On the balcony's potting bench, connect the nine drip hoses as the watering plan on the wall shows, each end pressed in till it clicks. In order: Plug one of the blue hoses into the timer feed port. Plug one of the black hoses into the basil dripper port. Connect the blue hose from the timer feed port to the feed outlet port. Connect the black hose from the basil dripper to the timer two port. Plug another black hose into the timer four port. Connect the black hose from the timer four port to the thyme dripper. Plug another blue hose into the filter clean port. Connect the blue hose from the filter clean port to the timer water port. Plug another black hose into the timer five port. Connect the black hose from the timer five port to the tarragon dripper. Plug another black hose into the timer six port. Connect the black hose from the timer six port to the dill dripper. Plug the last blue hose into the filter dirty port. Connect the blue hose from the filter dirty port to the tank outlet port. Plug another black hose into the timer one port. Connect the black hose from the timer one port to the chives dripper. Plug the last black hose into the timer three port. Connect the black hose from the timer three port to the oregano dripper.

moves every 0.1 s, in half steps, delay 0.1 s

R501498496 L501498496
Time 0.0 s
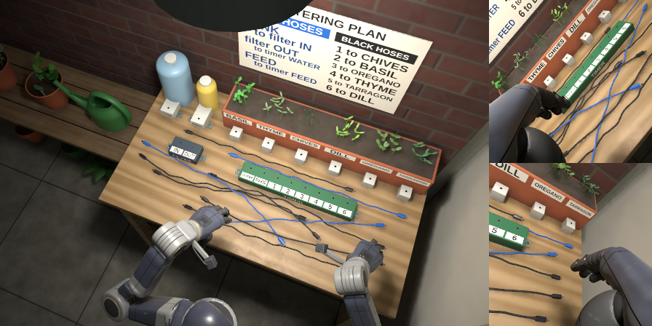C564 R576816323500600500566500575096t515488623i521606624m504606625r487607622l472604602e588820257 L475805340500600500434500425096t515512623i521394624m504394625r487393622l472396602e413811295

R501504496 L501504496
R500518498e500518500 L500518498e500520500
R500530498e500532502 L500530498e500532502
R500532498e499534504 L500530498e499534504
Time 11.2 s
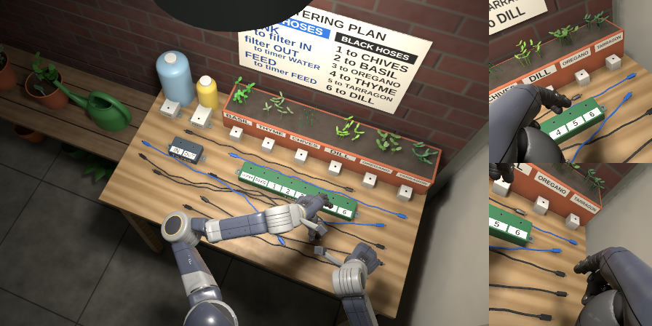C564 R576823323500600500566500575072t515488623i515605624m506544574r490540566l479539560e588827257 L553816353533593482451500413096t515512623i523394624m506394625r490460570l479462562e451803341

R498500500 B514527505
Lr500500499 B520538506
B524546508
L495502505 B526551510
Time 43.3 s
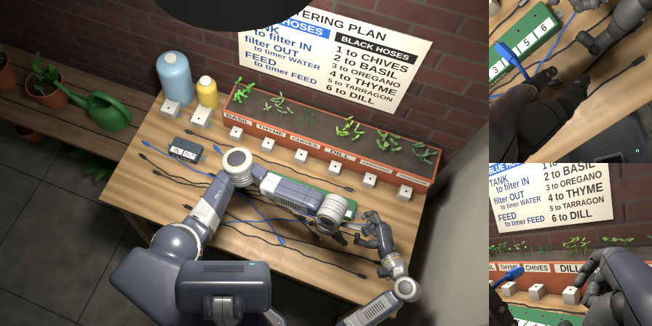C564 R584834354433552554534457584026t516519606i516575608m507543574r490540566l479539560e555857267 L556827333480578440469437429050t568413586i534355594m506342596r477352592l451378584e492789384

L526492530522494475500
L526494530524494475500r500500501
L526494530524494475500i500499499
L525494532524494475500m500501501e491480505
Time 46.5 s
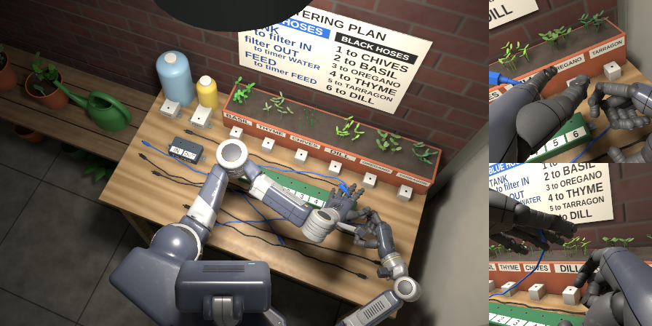C564 R584834355433552554534457584026t516519606i516575608m507543574r490540566l479539560e555857267 L575824355532594487462500408050t568413586i534354593m506342597r478353594l451377583e488780387

Lm500501502
Lr499499499
hold
Lm501501501
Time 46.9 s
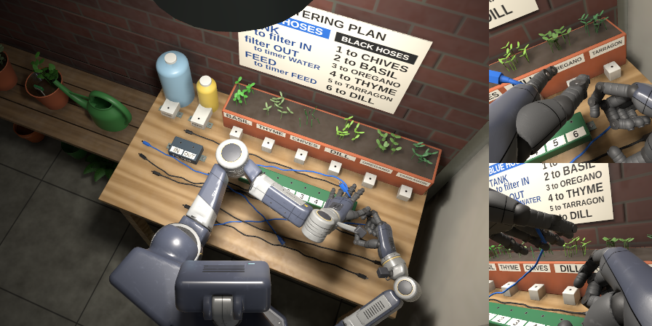C564 R584834355433552554534457584026t516519606i516575608m507543574r490540566l479539560e555857267 L575824355532594487462500408049t568413586i534354593m505343598r478352594l451377583e488780387

Lr499498498
Lm501500499
Lr498498498
Li500499499m501498497
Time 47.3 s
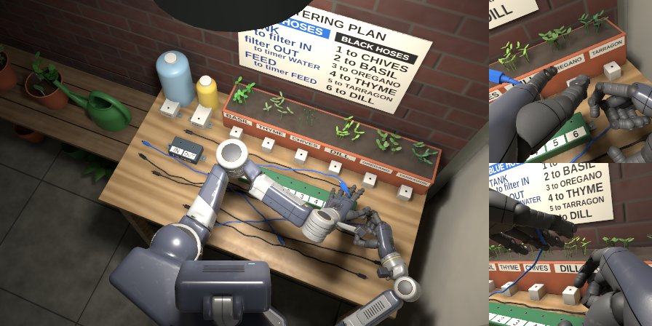C564 R584834355433552554534457584026t516519606i516575608m507543574r490540566l479539560e555857267 L575824355532594487462500408048t568413586i534354593m505345601r477352594l451377583e488780387

Lm501498496
Lm501497495
Lm501497495
Li500501501m501497494r500498497
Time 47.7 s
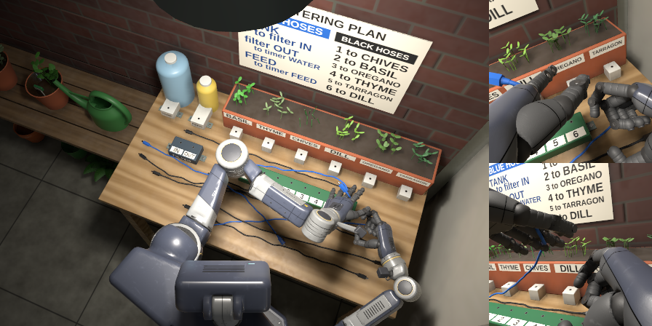C564 R584834354433552554534457584026t516519606i516575608m507543574r490540566l479539560e555857267 L575824355532594487462500408049t568413586i534353592m506345600r476353594l451377583e488780387

Lm500497493
Lm500496492r501498497
Lm499498496r501498497
Lm499499500
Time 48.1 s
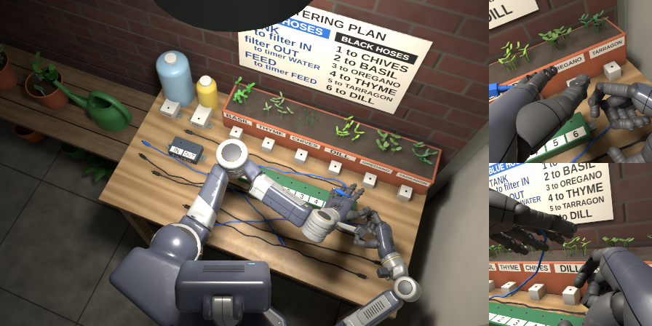C564 R584834354433552554534457584026t516519606i516575608m507543574r490540566l479539560e555857267 L575824355532594487462500408050t568413586i534354593m507342594r476353594l451377583e488780387

Lm499502504
hold
Lm500502504
Lr500498496
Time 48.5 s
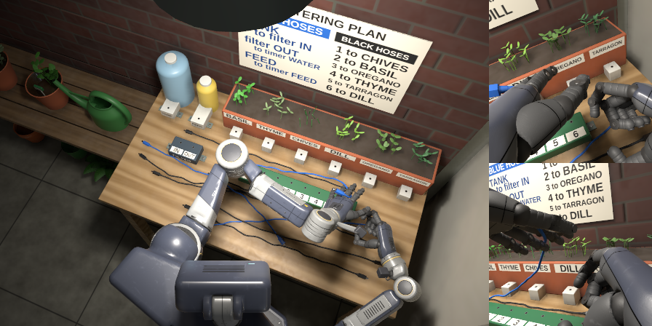C564 R584834354433552554534457584026t516519606i516575608m507544574r490540566l479539560e555857267 L575824355532594487462500408050t568413586i534354593m505342597r477353595l451377583e488780387

L496500501502502502500m500501502r500498496
R501498496498502500500 L491500503501510506500r500498495
R505498493494504499500 L487498504500520512500r500497494
R507496491492504499500 L481498505500526516500m501501502r499496492
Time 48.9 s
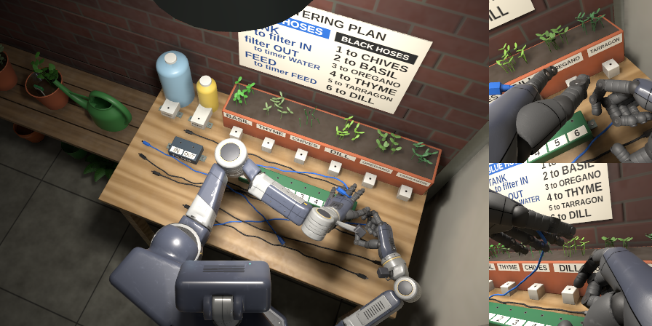C564 R585834354434553554535458584026t516519606i516575608m507543574r490540566l479539560e555857267 L574824355528595485457499410050t568413586i534354593m505343597r478354595l451377583e487780387

R508496489492504497500 L479498507499530518500r499496491
R510498489490506497500 L481498505499532518500r498495490
R510496487490506498500 L481498505501532518500r498496491
R512496486490506498500 L481500505501530520500m501500500r499497495
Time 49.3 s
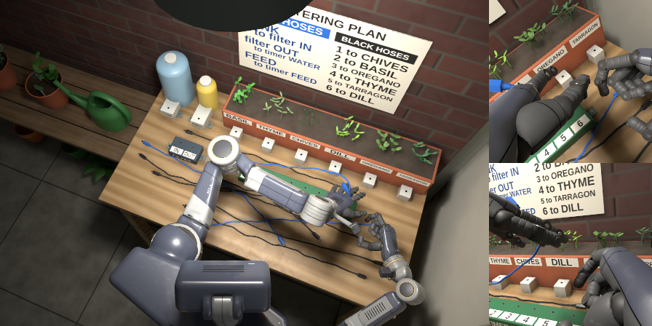C564 R587833352437557552538463585026t516519606i516575608m507543574r490540566l479539560e557857267 L570824356510598480438491422049t568413586i534354593m505344599r477351589l451377583e483779389

R512496486488506496500 L481500505499530520500r499498497e489490504
R512496486488506496500 L481500505499532520500m501500499r499499499
R512496486488506496500 L479500505501532518500r499500501
R512498486488506496500 L479502505501532518500m500500499r500500502
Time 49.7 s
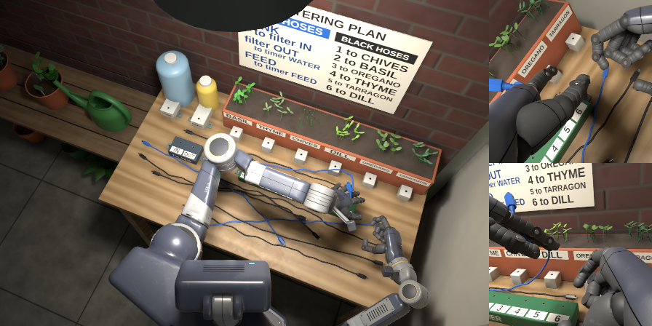C564 R591833349441563550541470586026t516519606i516575608m507543574r490540566l479539560e559856267 L565825358490597480423480439049t568413586i534354593m506344600r476349588l451377583e481778390

R512496488490506497500 L479500505499530520500m500498497r500501503
R512496488490508497500 L479500503499530520500m500498495r500501503
R512496486488506498500 L482500501501532518500m500497494
R510496485488506498500 L480500501501532518500m499497493r501501502
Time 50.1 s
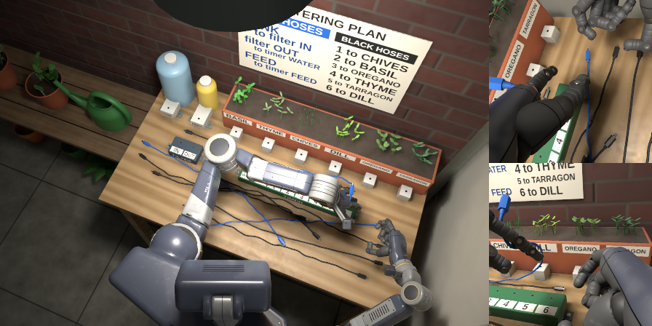C564 R594833346445568548545476586026t516519606i516575608m507543574r490540566l479539560e561855268 L560825359471594484415467459048t568413586i534354593m506345601r476351591l451377583e481778390

R512496488488506496500 L479502503499532520500m499496492r501501501
R512496488490506497500 L479502503499532520500m499497493e513496494
R512496486490506497500 L479502503501530518500e515492492
R510496485488506496500 L479500503501530518500m500501503e515494492
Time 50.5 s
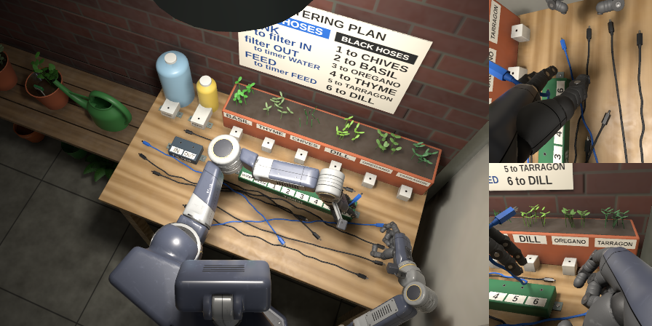C564 R598833343449573545549482586026t516519606i516575608m507544574r490540566l479539560e564853268 L555825360455589493413454480050t568413586i534354593m505341593r477352593l451377583e483778389

R510496487488506496500 L479500503499532518500m500503507e515498492
R512498488488508498500 L479502503499532518500e515500492
R512498488488508498500 L478502501501532520500m500501502e518500491
R512496486490506497500 L477502503501530520500e520498489
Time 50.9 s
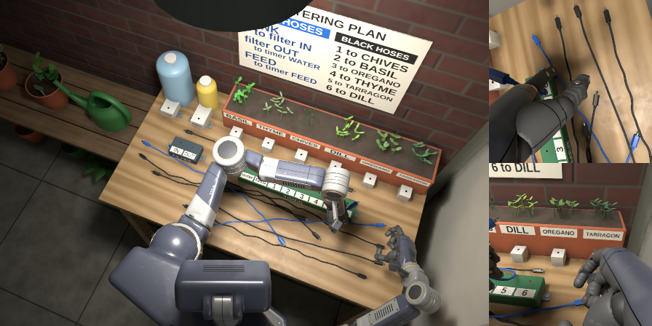C564 R601832340453579540553490584026t516519606i516575608m507543574r490540566l479539560e568851269 L550826361440580507420440504049t568413586i534354593m505343598r477352593l451377583e488777387

R512496486490506497500 L480508501499530518500e513502492
R512496488488506496500 L482530501500526516500e513514494
R512496490488506496500 L484552502500522514500e511522496
R510498489490506498500 L488564500501514508500
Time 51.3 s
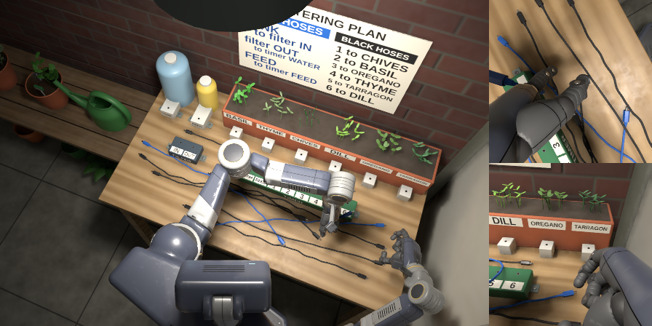C564 R605832337457583535557495582026t516519606i516575608m507543574r490540566l479539560e571850269 L546832362433572520431430520049t568413586i534354593m505344599r477352593l451377583e490779385

R508496489490504498500 L494566499
R508496489492504497500 L496566499
R505498491494504497500 L498562500
R503498494494504497500 L496558499
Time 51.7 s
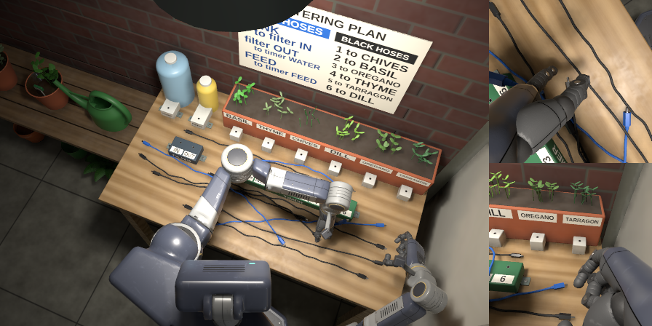C564 R607832335459585532560498580026t516519606i516575608m507543574r490540566l479539560e573849269 L545845362433571521432429521049t568413586i534354593m505344599r477352593l451377583e491785385

R503496496 L496548499
R500498498498500500500 L498526500e502506498
Le500498500
hold
